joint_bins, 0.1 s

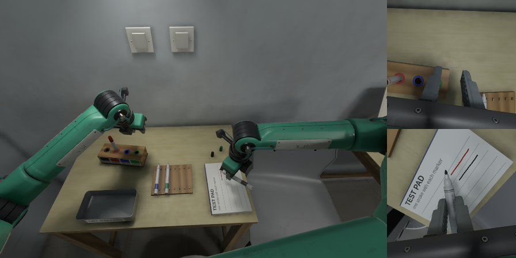R joints 71 56 -92 129 -109 80 38, 418 -215 844, 0 5 -100, 58 -81 -5, 13. L joints 53 28 -53 105 -135 93 38, 641 105 920, 40 -14 -91, -32 -95 0, 30. Torso joints 624. Base. Head -11 46. Camera 134 -17 1416, 68 -14 -72, -20 -98 0

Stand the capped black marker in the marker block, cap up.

127 134 130 134 125 118 120 0 128 121 123 126 126 127 127 68 128 128 128 128 128 128
